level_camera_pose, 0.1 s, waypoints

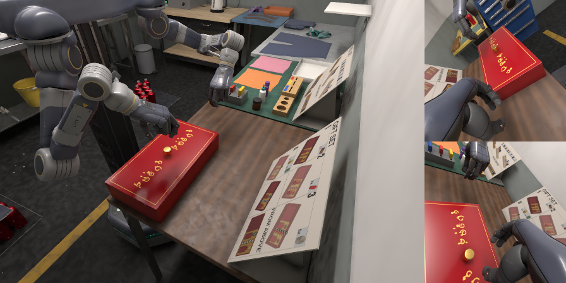R -160 438 528, 3 100 3, 96 -4 29, 44, tips 15 17 124, 24 76 125, 6 76 125, -10 40 66, -21 39 59. L 18 480 789, 0 100 0, 41 0 91, 22, tips 15 -28 124, 24 -65 125, 7 -65 125, -10 -40 66, -22 -39 59. Base. Camera 631, 0 66 75, 100 0 0
R460609382503600503596496529044t500500500i500500500m500500500r500500500l500500500 L505620447500600500541500591022t500500500i500500500m500500500r500500500l500500500 B500500500

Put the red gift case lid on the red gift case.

R460607381502600503596497529045m500501500l500500499 Lt500501500m500499500
